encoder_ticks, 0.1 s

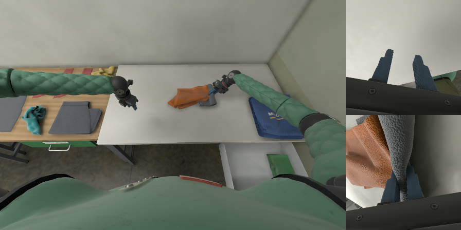R joints 42 42 -60 73 94 -63 13, 821 -284 858, 0 57 -82, 0 -82 -57, 12. L joints 77 56 -110 120 62 -63 43, 616 247 983, 11 -5 -99, -48 -88 -1, 35. Torso joints 931. Base. Head 0 58. Camera 133 1 1675, 52 0 -85, 0 -100 0
2528,2528,1363,2880,3120,1329,2193,12,2926,2687,800,3410,2749,1329,2540,35,931,0,0,2048,2048,2708

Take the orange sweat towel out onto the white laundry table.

2528,2529,1365,2880,3122,1329,2192,7,2940,2630,798,3354,2792,1334,2440,38,930,0,0,2048,2049,2708
